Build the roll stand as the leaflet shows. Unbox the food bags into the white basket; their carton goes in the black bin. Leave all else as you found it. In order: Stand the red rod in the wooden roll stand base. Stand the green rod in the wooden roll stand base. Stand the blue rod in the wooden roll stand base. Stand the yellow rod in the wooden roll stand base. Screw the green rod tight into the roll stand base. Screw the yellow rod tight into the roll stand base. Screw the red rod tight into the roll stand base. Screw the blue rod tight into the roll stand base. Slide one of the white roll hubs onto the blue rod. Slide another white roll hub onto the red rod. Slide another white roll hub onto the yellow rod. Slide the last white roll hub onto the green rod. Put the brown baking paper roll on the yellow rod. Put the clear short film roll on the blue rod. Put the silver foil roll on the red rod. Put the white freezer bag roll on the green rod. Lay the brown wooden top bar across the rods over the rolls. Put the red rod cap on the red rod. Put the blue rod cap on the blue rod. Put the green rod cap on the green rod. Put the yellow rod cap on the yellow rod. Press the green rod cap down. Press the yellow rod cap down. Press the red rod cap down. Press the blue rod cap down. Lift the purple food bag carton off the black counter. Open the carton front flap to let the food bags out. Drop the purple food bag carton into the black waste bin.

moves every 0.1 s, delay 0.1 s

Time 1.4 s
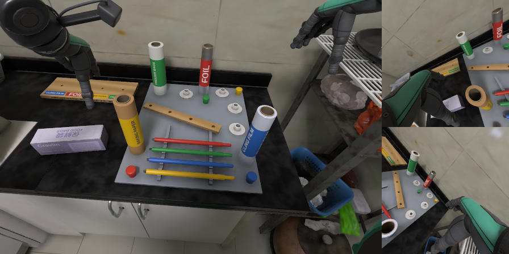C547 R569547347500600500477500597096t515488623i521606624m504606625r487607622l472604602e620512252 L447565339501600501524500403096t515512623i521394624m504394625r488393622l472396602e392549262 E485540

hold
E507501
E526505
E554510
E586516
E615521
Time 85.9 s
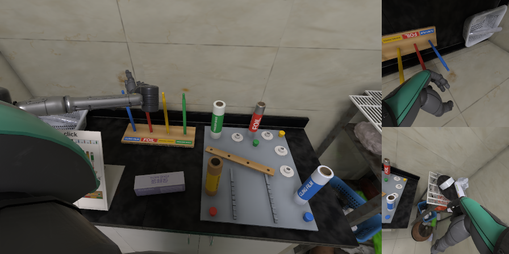C545 R641550272500600500554500584072t515488623i515606624m506543575r490540566l479539560e608514169 L443590403452475584506403475031t515476625i524431626m506431626r490459566l479461559e405555313 E531545

L498491498505488474500
L499491497505488474500
L499490496505488475500
L500492497504490480500
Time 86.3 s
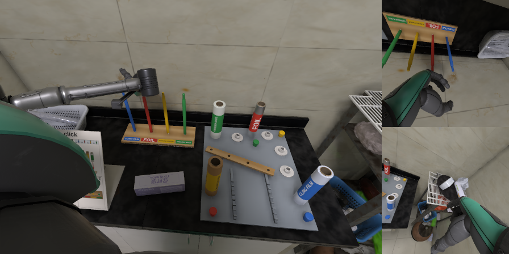C545 R641550272500600500554500584072t515488623i515606624m506543575r490540566l479539560e608514169 L442587401430494572473410466031t515476625i524431626m506431626r490459566l479461559e404554313 E531545

L500495499502495489500
hold
L500500500
hold
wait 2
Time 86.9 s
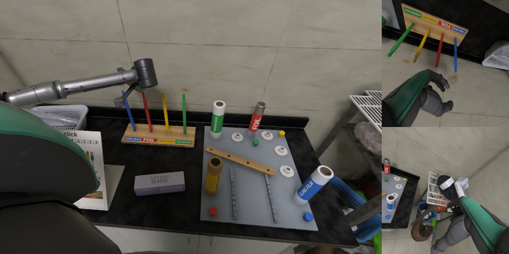C545 R641550272500600500554500584072t515488623i515606624m506543575r490540566l479539560e608514169 L442587401429498570469412465031t515476625i524431626m506431626r490459566l479461559e404553313 E531545

hold
L500501499
hold
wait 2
L501495499501495490500
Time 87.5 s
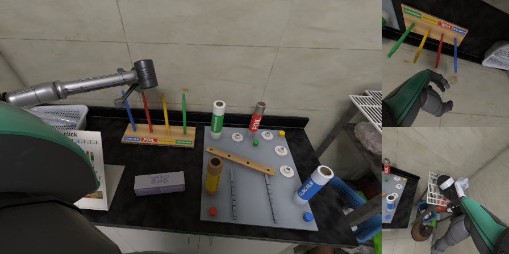C545 R641550272500600500554500584072t515488623i515606624m506543575r490540566l479539560e608514169 L442587401429497570469412465031t515476625i524431626m506431626r490459566l479461559e404553313 E531545

L502490497503490481500
L503488495504488476500
L504489493504488476500
L504490492503488476500
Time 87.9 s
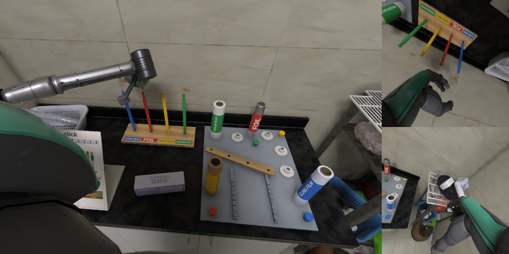C545 R641550272500600500554500584072t515488623i515606624m506543575r490540566l479539560e608514169 L442584399422515560452423457031t515476625i524431626m506431626r490459566l479461559e402551313 E531545

L505490491503488477500
L506490490503489478500
L507490490502489478500
L508490489502489478500
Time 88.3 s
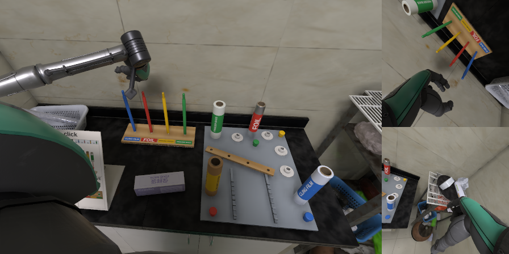C545 R641550272500600500554500584072t515488623i515606624m506543575r490540566l479539560e608514169 L445581394422542547437446444031t515476625i524431626m506431626r490459566l479461559e400546311 E531545

L508489488502489478500
L509489487501490479500
L510489486500490480500
L512490485500490480500
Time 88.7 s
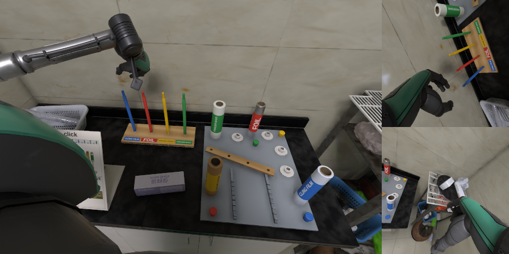C545 R641550272500600500554500584072t515488623i515606624m506543575r490540566l479539560e608514169 L449578389431562538433464435031t515476625i524431626m506431626r490459566l479461559e396540308 E531545

L513490485500491480500
L514490484499491481500
L515490483498491482500
L516490482498491482500
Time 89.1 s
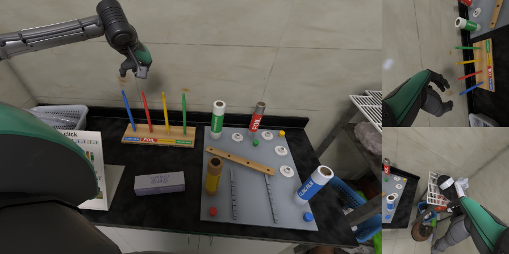C545 R641550272500600500554500584072t515488623i515606624m506543575r490540566l479539560e608514169 L455574382446579529434482427031t515476625i524431626m506431626r490459566l479461559e393532305 E531545

L516490481498492483500
L518490480497492483500
L519489480497493484500
L520489479496493484500
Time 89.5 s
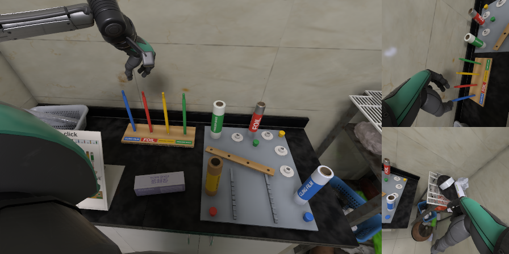C545 R641550272500600500554500584072t515488623i515606624m506543575r490540566l479539560e608514169 L464570373466592519441496419031t515476625i524431626m506431626r490459566l479461559e392525301 E531545

L521489479496493485500
L523490478495493486500
L524490477495493487500
L525490476495493488500
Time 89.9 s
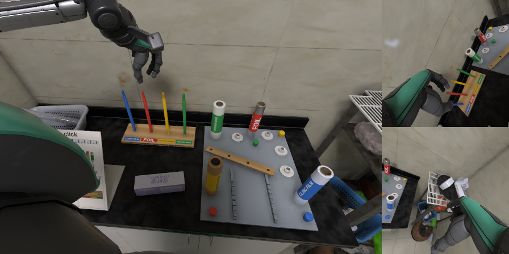C545 R641550272500600500554500584072t515488623i515606624m506543575r490540566l479539560e608514169 L473566363484598511449501414031t515476625i524431626m506431626r490459566l479461559e391524300 E531545

L526489475494494489500
L527489475494494489500
L525491477494494491500
L516494486496496495500
